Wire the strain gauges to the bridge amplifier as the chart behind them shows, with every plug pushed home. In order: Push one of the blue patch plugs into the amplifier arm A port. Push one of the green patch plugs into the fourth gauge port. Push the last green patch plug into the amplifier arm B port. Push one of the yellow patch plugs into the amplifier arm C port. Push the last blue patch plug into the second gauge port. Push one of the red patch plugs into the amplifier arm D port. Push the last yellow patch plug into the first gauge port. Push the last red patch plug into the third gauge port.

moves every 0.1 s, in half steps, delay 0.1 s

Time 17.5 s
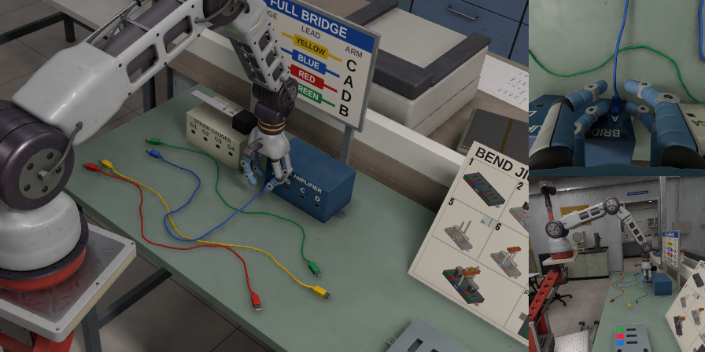C539 R519766568498600497417500556025t519479647i518520646m482521646r482478647e485623527

R439456493504476498500m500499500r500501500
R433474501503466500500r500502500
R433490514500462500500
R435492525500460500500
R437496533500460500500
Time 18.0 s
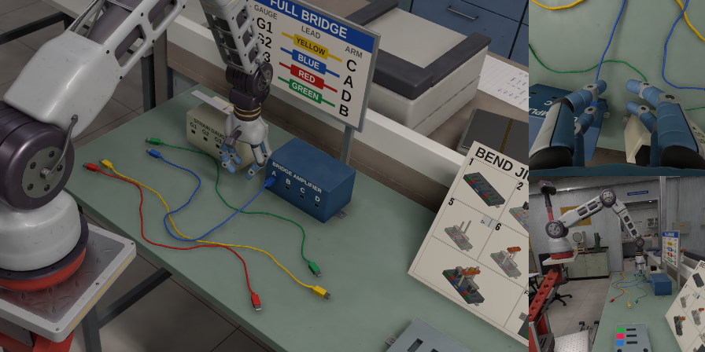C539 R504758569500600500406500533026t519479647i518521646m482521647r482478647e475613529

R440496536500460500500
R440498539500460500500
R441498541500460500500
R443498543500460500500
R444500544500460500500
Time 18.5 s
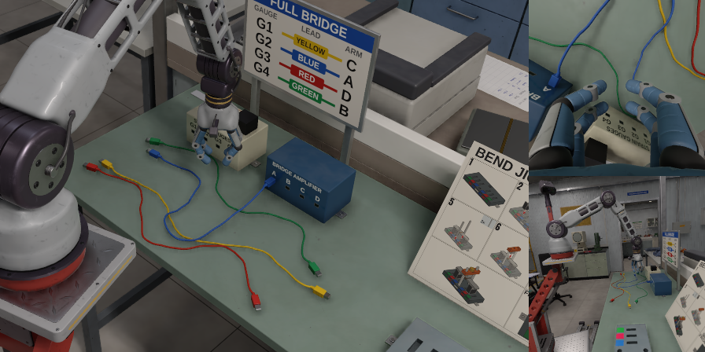C539 R488757578500600500400500498026t519479647i518521646m482521647r482479647e465613535

R444500544500460500500
R444500544500460500500
R446500545500460500500
R446502545500460503500
R445502546500460503500
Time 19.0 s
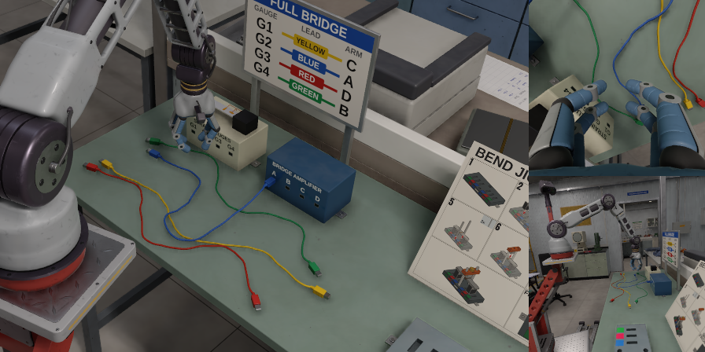C539 R474757590501600500407501463026t519479647i518521646m482521647r482479647e455616540

R445500546500460500500
R446502548501460498500
R449502547500460500500
R449504547500460500500
R450504550502460501500
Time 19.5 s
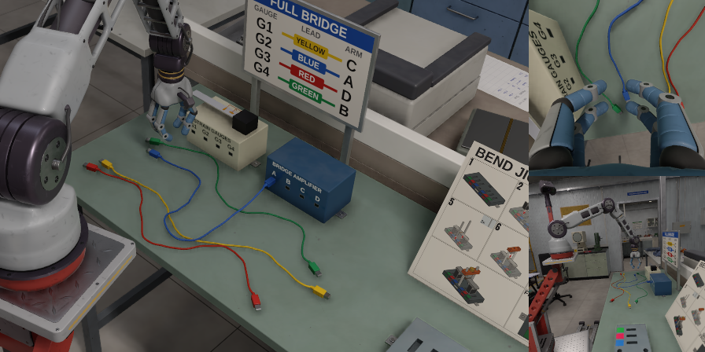C539 R462757601500600500424500435026t519479647i518521646m482521647r482479647e447619544

R453510552502460501500
R463516555500460500500
R486534547500460500500
R508548537500462500500
R515556523502472501500
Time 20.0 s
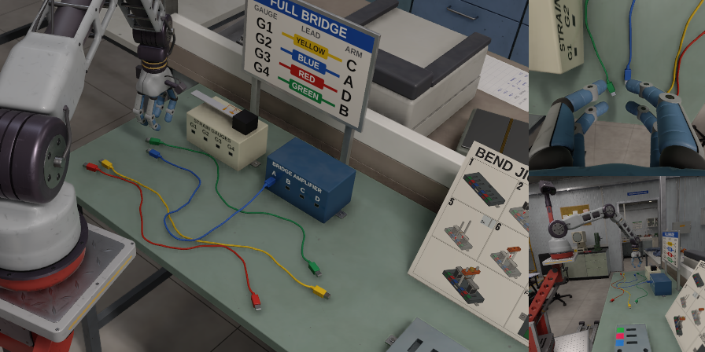C539 R452761614500600500451500413026t519479647i518521646m482521647r482479647e440630549

R509552511502482501500
R505534503
hold
hold
hold
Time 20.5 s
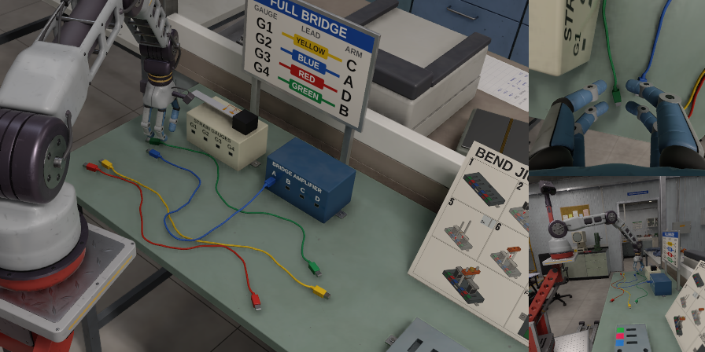C539 R454771617500600500464500407026t519479647i518521646m482521647r482479647e442641551

R500514500
R499530502500502500500
R499540502
R500536500t500502500i500499500m500498500r500502500
R502526501t500505500i500496500m500495500r500505500
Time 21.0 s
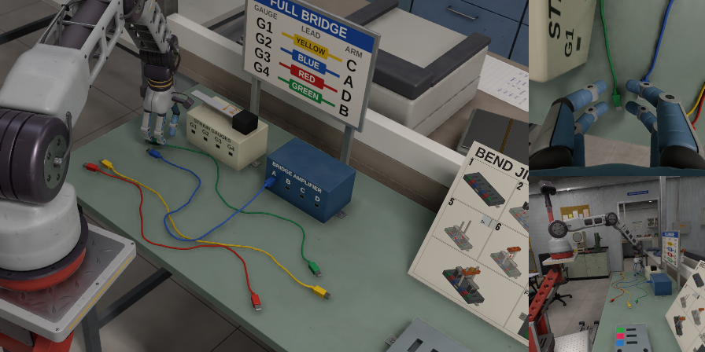C539 R454776617500600500464500407026t519479647i518521646m482521647r482479647e442645551

R500520500t500505500m500495500r500505500
R500510500t500505500i500496500m500495500r500506500
R500504500t500505500i500495500m500495500r500506500
Rt500505500m500495500r500506500
Rt500505500i500495500m500499500r500501500
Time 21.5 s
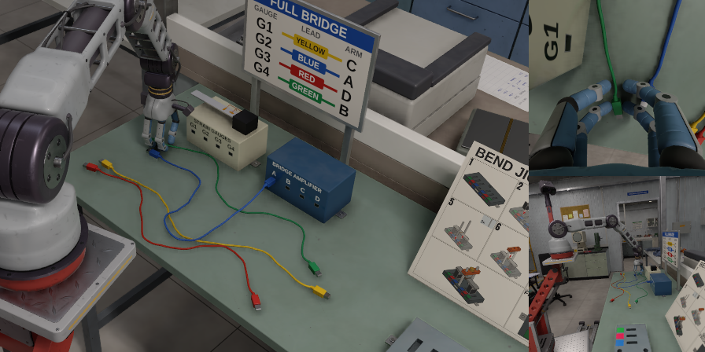C539 R454780617500600500464500407012t519487647i518515646m482515647r482486647e442649552

Rt500505500i500495500
Rt500505500i500495500
Rt500505500i500495500r500501499
Rt500505500i500495500
Rt500506500i500495500
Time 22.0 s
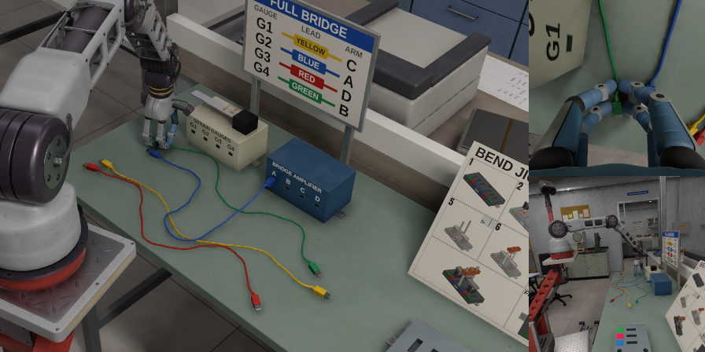C539 R454780617500600500464500407000t519493647i518509647m482515647r482486647e442649552

Rt500506499i500493499
Ri500492499
Rt500509496i500488495m500491497r500509497
Rt500521488i500472484m500474487r500525488
Rt500531479i500459470m500461475r500538476
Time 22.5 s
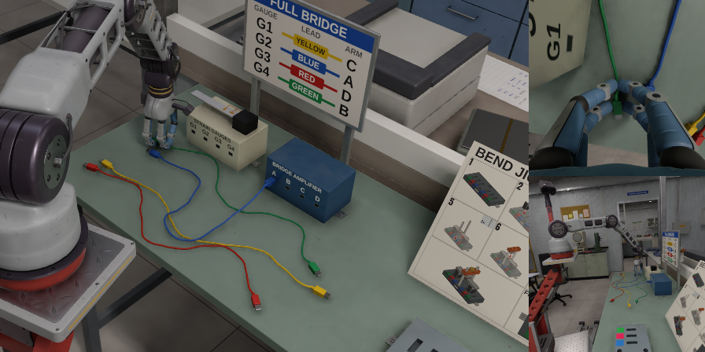C539 R454780617500600500464500407000t519495648i518508648m482514647r482487647e442649552

Rt499534476i500456465m500458471r500541471
R500492500r500541472
R500478500i500457466m500460473
R500458500500506500500
R498442499500516500500
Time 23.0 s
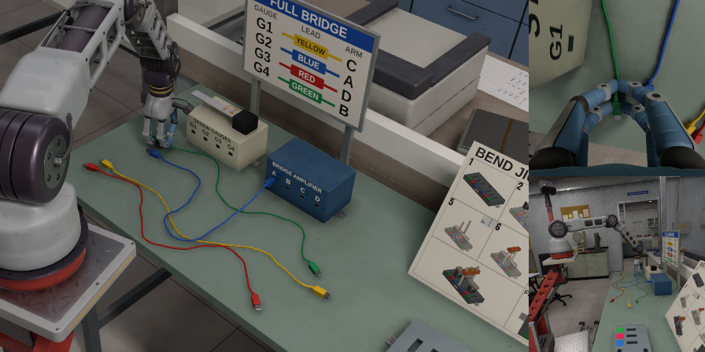C539 R454777617500600500463500407000t519496648i518507648m482511646r482487646e442645551

R498436496500526500500
R497438498500536500500
R498444496498540499500
R495444494498542499500
R491448489500542500500
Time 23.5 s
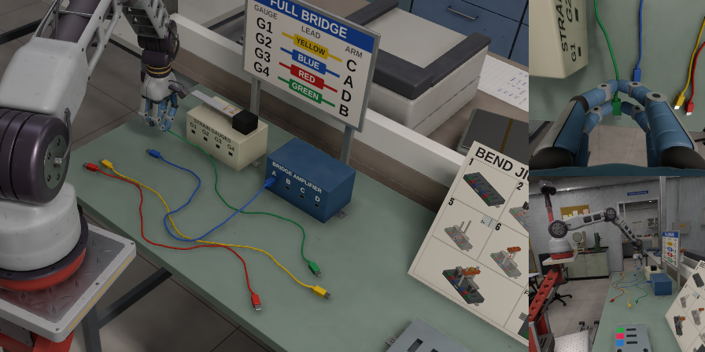C539 R453762616500600500439500420000t519496648i518507648m482511646r482487646e441631549

R487454481499542502500
R492468470499540502500
R506480457500540500500
R522492452500542500500
R531496453497542500500
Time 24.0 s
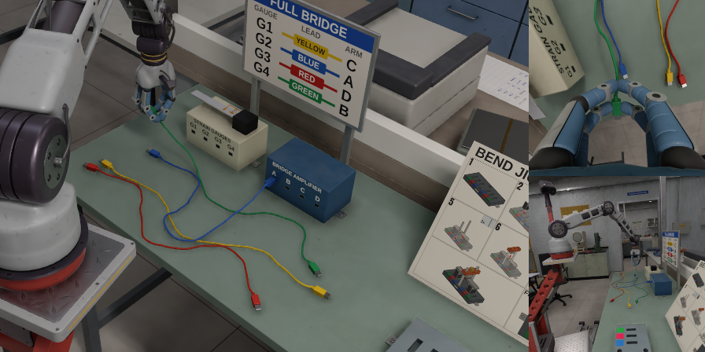C539 R453753609500600501415500447000t519496648i518507648m482511646r482487646e441619545

R534500456497540500500
R535498458500540500500
R537500458500542500500
R539500459500542500500
R541500460498540499500t500533477
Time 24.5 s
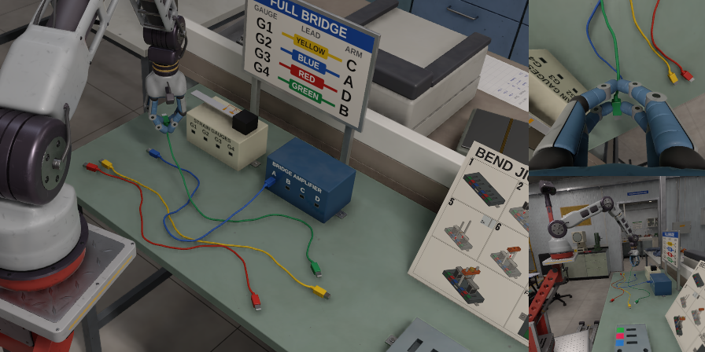C539 R462753598500600500402500482000t519496648i518507648m482511646r482487646e448614541

R541500460498540499500
R540502462500542500500
R541502460500542500500
R541504463500542500500
R541508463500540500500
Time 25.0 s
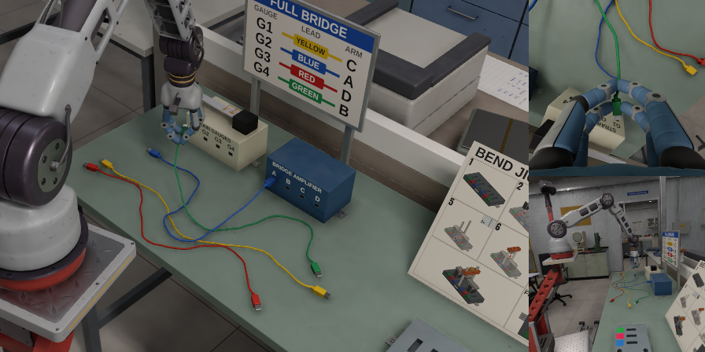C539 R472753588500600500402500518000t519496648i518507648m482511646r482487646e455611537

R542512466500540500500
R544516470500540500500
R540526479498542499500
R533538492498542499500
R525548506500538500500
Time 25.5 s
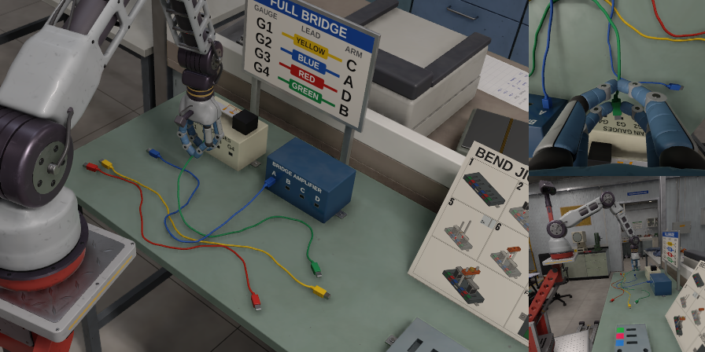C539 R482758580500600500415500552000t519496648i518507648m482511646r482487646e463614536

R523554516500534500500
R519552518500526500500
R514544518
R509530511
hold
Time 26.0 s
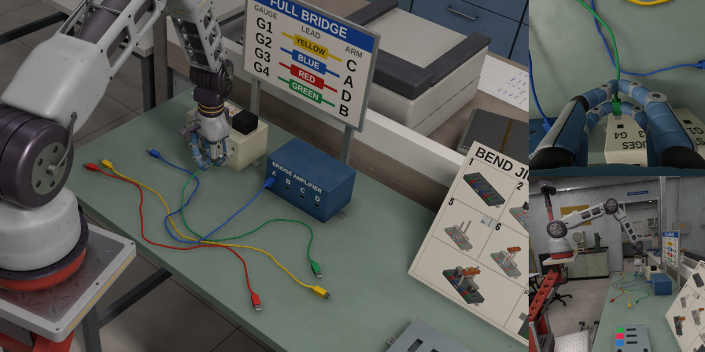C539 R487770584500600499428500570000t519497647i518507648m482511646r482487646e466626540

hold
hold
R500500500
R502500504
R507498510500502500500
R513498517499502502500
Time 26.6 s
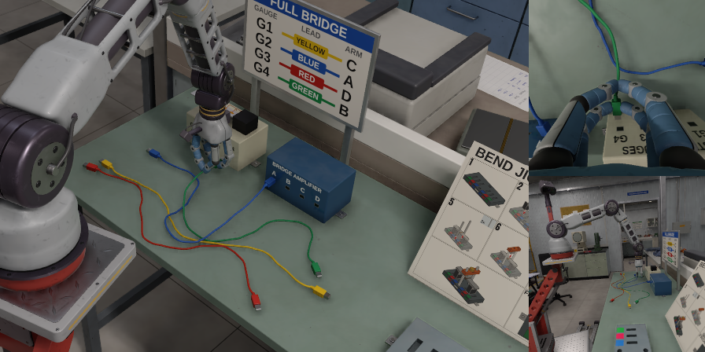C539 R488771585500600500428500569000t519497647i518507648m482511646r482487646e466627540

R515496520494500505500
R513496519491500509500
R511498515
R507500510
R506500509
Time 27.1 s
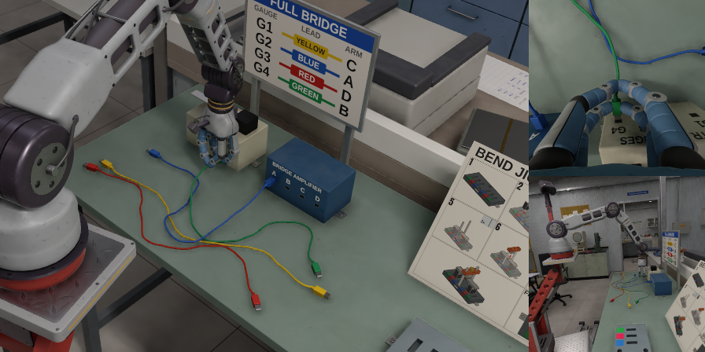C539 R491770589496600495429500570000t519497647i518507648m482511646r482487646e468632540

R507500507
R507500507
R507500507
hold
hold
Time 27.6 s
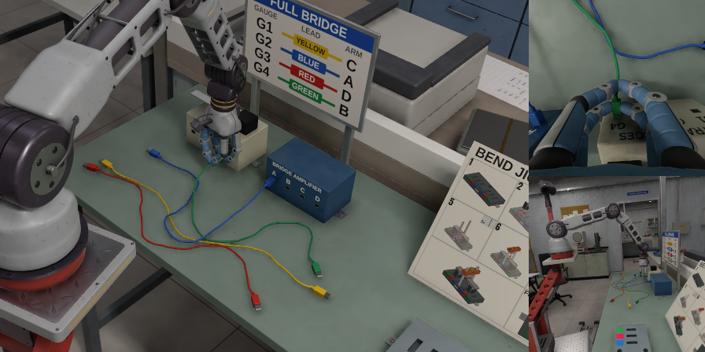C539 R492770590496600495429500570000t519497647i518507648m482511646r482487646e468633540

hold
R507498507
R509498511
R511500513
R513500517
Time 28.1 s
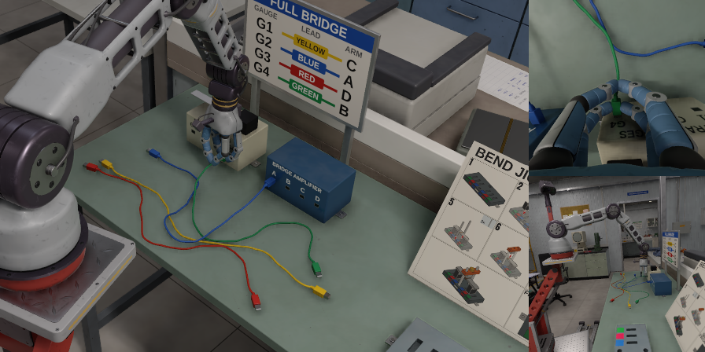C539 R492771591495600495429500570000t519497647i518507648m482511646r482487646e469634541

R514498518
R516498519
R514498515
hold
R511498515
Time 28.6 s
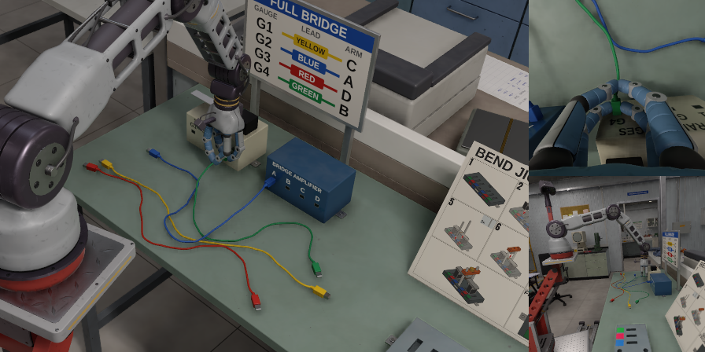C539 R493771592496600495428501570000t519497647i518507648m482511646r482487646e469635541

hold
Ri500458467m500461474r500541473
R507498507t500520486i500468478m500471483r500531482
R502498501t500499496i500493493m500492495r500510495
R500498500t500484500i500512499m500508501r500494500
R502494501t499481501i500515500m500510501r500492501
R500480500503500500500i500515502m500510502r500491501
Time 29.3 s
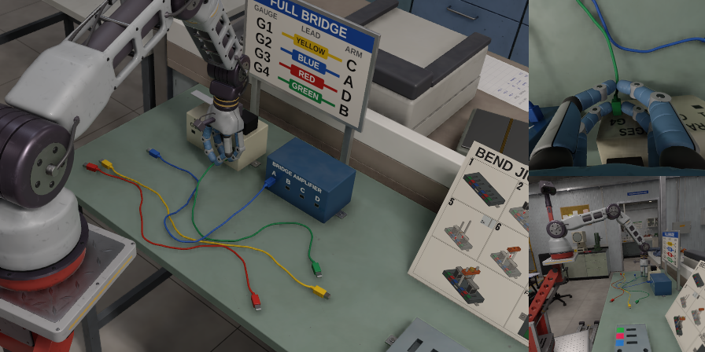C539 R493770592496600496429500570015t519484646i518515646m482516646r482483646e469634541

R499464492504500498500t500494500i500507501m500508501r500495501
R497450473503506495500t500499500i500502500m500505500r500499500
R498446454503514495500t500501500m500500499
R498458444503526495500m500498500
R503476441502534497500
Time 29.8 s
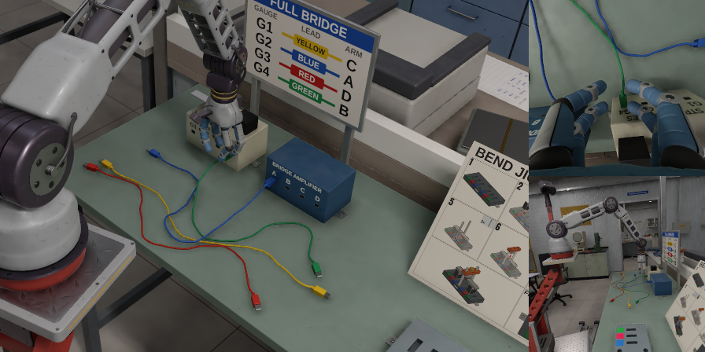C539 R493759584499600500435500576026t518479647i518521647m482523646r482479647e468619536

R509492443501540498500m500498500
R521496444500540500500
R528500447499540502500
R532500449499540502500
R535502451498542499500
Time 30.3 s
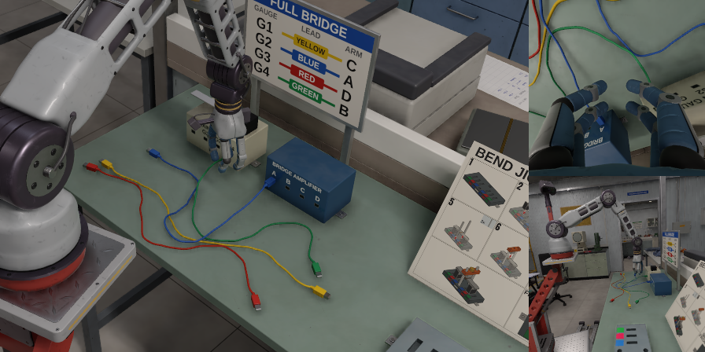C539 R498758570500600500466500594026t518479647i518521647m482521647r482479647e473613530

R537502455498540499500
R537504455500540500500
R538504454500540500500
R540504455500540500500
R541504456500540500500
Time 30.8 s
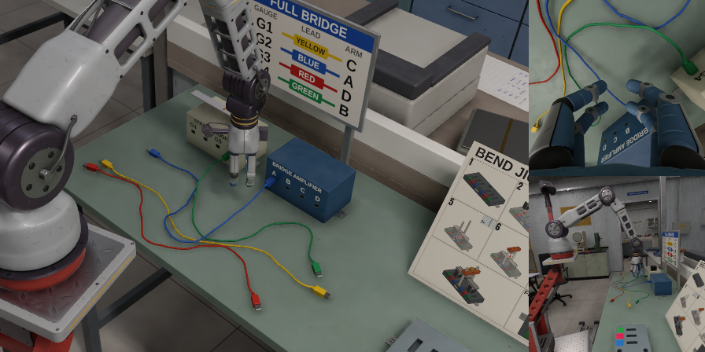C539 R508759558500600500501500600026t518479647i518521647m482521647r482479647e481611524

R540504457500540500500
R540504457500540500500
R540506457500540500500
R541506456500540500500
R540506457498540499500
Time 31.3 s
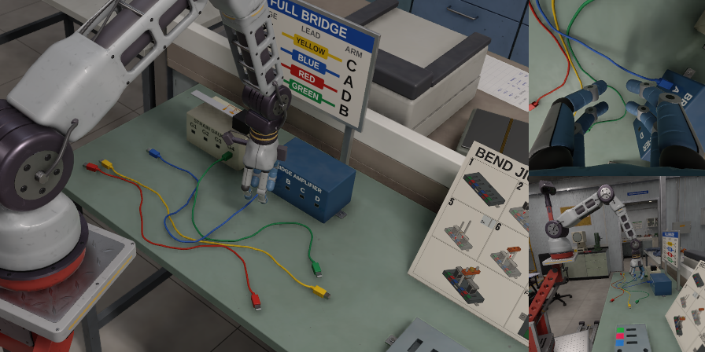C539 R518760547500600501536499593026t518479647i518521647m482521647r482479647e489611517

R543506457498540499500
R542506459500542500500
R542506459500542500500
R542506459500540500500
R543508457500540500500
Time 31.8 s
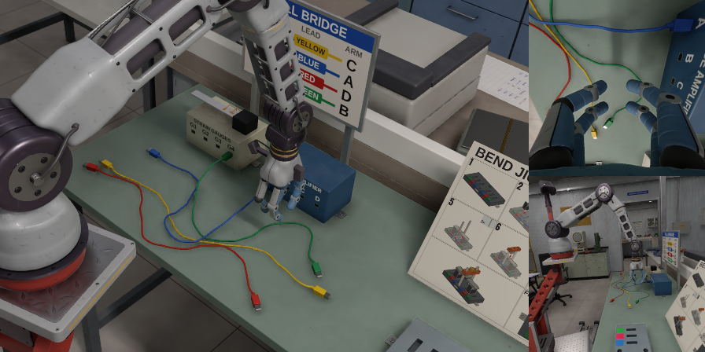C539 R529761537500600500567500574026t518479647i518521647m482521647r482479647e497613510

R542508459500540500500
R542510459500540500500
R542512459500540500500
R540514457500540500500
R541516460500540500500
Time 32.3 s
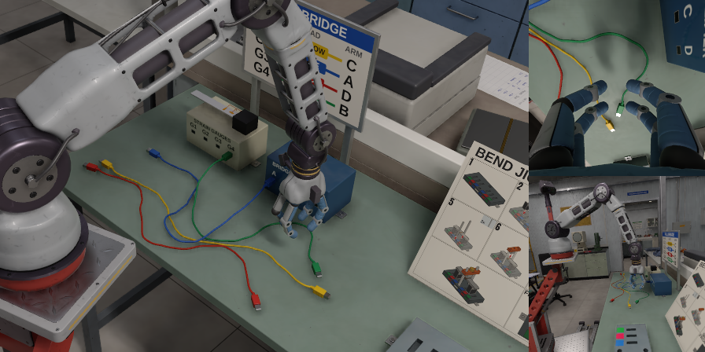C539 R539764526500600500589500546026t518479647i518521647m482521647r482479647e504616502

R541520460500538500500
R534530466498530499500
R526534474498518499500
R515524486500508500500
R506510495
